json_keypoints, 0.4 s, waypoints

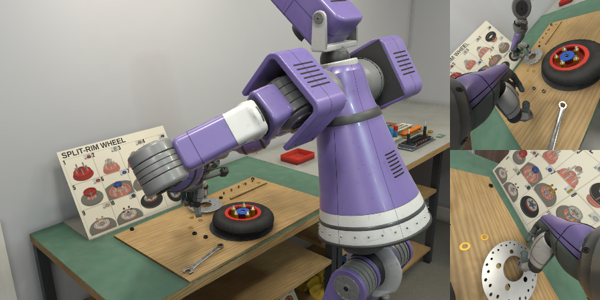R 589 14 35, -1 0 -100, 82 58 -1, 13, tips 17 27 106, 17 67 107, 6 43 74, -10 40 66. L 358 196 122, 0 0 -100, -86 50 0, 13, tips 17 -27 107, 17 -67 108, 7 -44 74, -10 -40 66. Base. Camera -591 967 709, 69 -65 -31, -70 -71 -5
{"right": {"points": [590.3, 14.3, 155.1, 575.6, 4.6, 35.2, 602.5, 23.6, 34.9], "thumb": [17.0, 27.2, 106.3], "index": [17.3, 66.9, 107.4], "middle": [6.1, 43.2, 74.3], "ring": [-9.8, 40.2, 66.0]}, "left": {"points": [357.3, 195.6, 241.9, 343.2, 204.2, 121.9, 372.1, 187.3, 121.9], "thumb": [16.9, -26.9, 106.7], "index": [17.5, -67.0, 107.9], "middle": [6.6, -43.7, 73.7], "ring": [-9.9, -40.3, 66.0]}, "base": [0.0, 0.0, 0.000]}

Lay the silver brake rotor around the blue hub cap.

{"right": {"points": [590.0, 14.3, 154.2, 575.6, 3.7, 34.2, 603.8, 23.7, 34.1], "thumb": [16.5, 24.1, 106.3], "index": [16.6, 69.9, 107.4], "middle": [6.2, 43.3, 74.0], "ring": [-9.7, 41.2, 64.8]}, "left": {"points": [357.0, 195.6, 242.3, 343.3, 203.9, 122.3, 371.3, 187.6, 122.4], "thumb": [16.8, -26.0, 106.7], "index": [17.6, -66.5, 108.3], "middle": [6.6, -43.7, 73.8], "ring": [-9.9, -40.5, 65.5]}, "base": [-0.2, 0.8, -0.001]}
